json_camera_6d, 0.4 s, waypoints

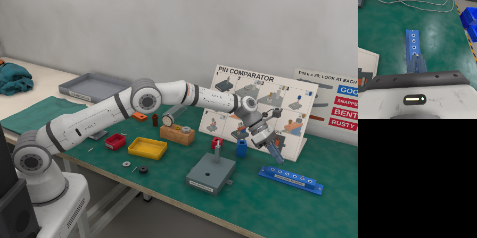R 359 144 1114, 53 84 -11, -50 20 -84, 5. Camera 746, 0 -87 -49
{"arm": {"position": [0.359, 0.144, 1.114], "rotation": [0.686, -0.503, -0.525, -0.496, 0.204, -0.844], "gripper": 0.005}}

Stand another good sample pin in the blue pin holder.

{"arm": {"position": [0.359, 0.148, 1.117], "rotation": [0.687, -0.502, -0.526, -0.496, 0.205, -0.844], "gripper": 0.000}}
